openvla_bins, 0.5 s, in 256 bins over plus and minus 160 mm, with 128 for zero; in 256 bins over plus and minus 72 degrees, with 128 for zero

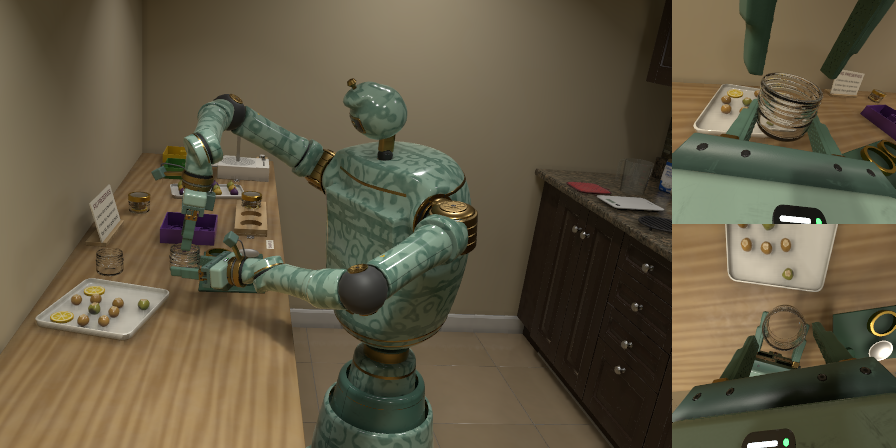R -336 31 1459, -24 93 29, -20 -34 92, 76. L -345 95 1481, -95 -7 29, 30 -29 91, 63. Base. Camera 1596, 10 -94 -32

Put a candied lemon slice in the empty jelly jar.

128 128 128 128 128 128 176 128 128 128 128 128 128 123 136 161 137
